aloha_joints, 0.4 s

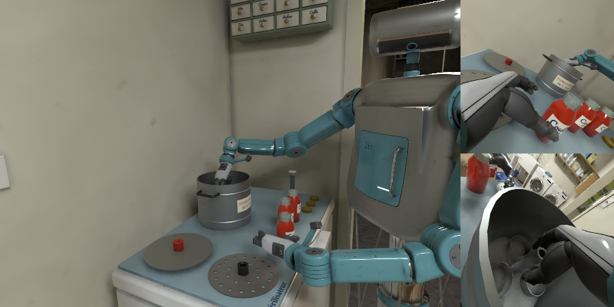R joints 42 39 -20 62 77 -76 -62, 539 -357 110, 2 4 -100, 56 83 4, 54, tips 15 13 124, 24 81 125, 7 82 125. L joints 17 7 -22 73 91 -57 -9, 417 -32 85, -39 -88 -27, -91 41 -1, 95, tips 15 8 124, 21 -101 125, 4 -102 125. Torso joints 415. Base. Camera 665 719 504, -14 -97 -19, -99 15 -4
[0.300, 0.126, -0.382, 1.281, 1.587, -0.996, -0.158, 0.99, 0.015, 0.008, 0.124, 0.021, -0.101, 0.125, 0.004, -0.102, 0.125, 0.735, 0.684, -0.347, 1.089, 1.348, -1.322, -1.083, 0.56, 0.015, 0.013, 0.124, 0.024, 0.081, 0.125, 0.007, 0.082, 0.125, 0.415, 0.000, 0.000, 0.000]

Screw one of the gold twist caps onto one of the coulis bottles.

[0.300, 0.126, -0.382, 1.281, 1.587, -0.996, -0.158, 0.99, 0.015, 0.008, 0.124, 0.021, -0.101, 0.125, 0.004, -0.102, 0.125, 0.765, 0.722, -0.336, 1.175, 1.357, -1.386, -0.999, 0.56, 0.015, 0.012, 0.124, 0.024, 0.081, 0.126, 0.007, 0.082, 0.125, 0.415, 0.000, 0.000, 0.000]
